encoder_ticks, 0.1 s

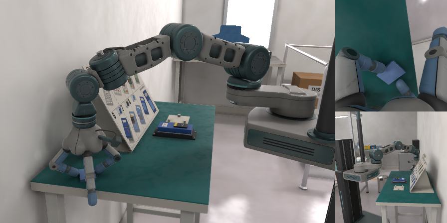R joints -27 -36 68 50 5 63 6, 461 536 -7, 3 -2 -100, 61 79 0, 40, tips 0 -30 128, 124 0 138, 0 30 128, -124 0 138. Torso joints 574. Base. Camera -94 1029 429, 50 -81 -32, -84 -54 3
1743,1635,2817,2613,2106,2765,2117,40,0,-30,128,124,0,138,0,30,128,-124,0,138,574,0,0,2048

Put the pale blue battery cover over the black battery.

1744,1634,2817,2613,2106,2765,2117,31,0,-25,128,124,0,139,0,25,128,-124,0,138,574,0,0,2048
